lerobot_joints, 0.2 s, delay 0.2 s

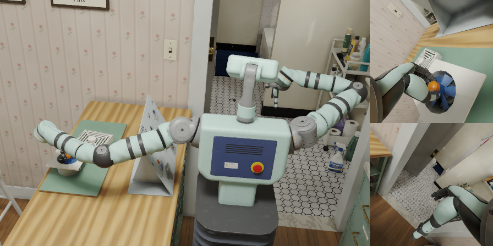R joints 101 77 -73 129 -133 95 -131, 445 -175 272, 0 0 -100, 100 0 0, 81, tips 13 -10 103, 18 89 104, 3 90 105. L joints -32 65 56 56 138 -109 -47, 134 734 89, 1 0 -100, -93 36 -1, 20, tips 11 -24 104, 20 -55 105, 5 -57 105. Torso joints 272. Base. Camera -1337 172 1207, 85 3 -52, 7 -100 5
{"right_j1.pos": 100.9, "right_j2.pos": 77.0, "right_j3.pos": -72.9, "right_j4.pos": 128.6, "right_j5.pos": -133.1, "right_j6.pos": 94.8, "right_j7.pos": -130.9, "right_grip.pos": 100, "right_thumb_x.pos": 12.6, "right_thumb_y.pos": -10.4, "right_thumb_z.pos": 103.3, "right_index_x.pos": 17.8, "right_index_y.pos": 89.0, "right_index_z.pos": 104.3, "right_middle_x.pos": 3.4, "right_middle_y.pos": 89.6, "right_middle_z.pos": 105.3, "left_j1.pos": -32.4, "left_j2.pos": 64.6, "left_j3.pos": 56.4, "left_j4.pos": 56.3, "left_j5.pos": 137.7, "left_j6.pos": -109.0, "left_j7.pos": -46.6, "left_grip.pos": 24, "left_thumb_x.pos": 11.1, "left_thumb_y.pos": -23.6, "left_thumb_z.pos": 103.8, "left_index_x.pos": 19.8, "left_index_y.pos": -54.8, "left_index_z.pos": 104.9, "left_middle_x.pos": 5.2, "left_middle_y.pos": -56.8, "left_middle_z.pos": 104.7, "t1.pos": 271.9, "forward.pos": 0.0, "left.pos": 0.0, "turn_left.pos": 0.0}

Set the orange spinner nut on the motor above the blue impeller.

{"right_j1.pos": 100.9, "right_j2.pos": 76.8, "right_j3.pos": -73.0, "right_j4.pos": 128.4, "right_j5.pos": -133.1, "right_j6.pos": 94.9, "right_j7.pos": -130.9, "right_grip.pos": 100, "right_thumb_x.pos": 12.6, "right_thumb_y.pos": -10.3, "right_thumb_z.pos": 103.3, "right_index_x.pos": 17.8, "right_index_y.pos": 89.0, "right_index_z.pos": 104.3, "right_middle_x.pos": 3.4, "right_middle_y.pos": 89.6, "right_middle_z.pos": 105.3, "left_j1.pos": -32.4, "left_j2.pos": 64.4, "left_j3.pos": 56.3, "left_j4.pos": 57.1, "left_j5.pos": 136.0, "left_j6.pos": -106.4, "left_j7.pos": -44.5, "left_grip.pos": 27, "left_thumb_x.pos": 11.0, "left_thumb_y.pos": -22.2, "left_thumb_z.pos": 103.9, "left_index_x.pos": 19.9, "left_index_y.pos": -56.1, "left_index_z.pos": 105.1, "left_middle_x.pos": 5.2, "left_middle_y.pos": -58.3, "left_middle_z.pos": 104.9, "t1.pos": 271.9, "forward.pos": 0.0, "left.pos": 0.1, "turn_left.pos": 0.0}
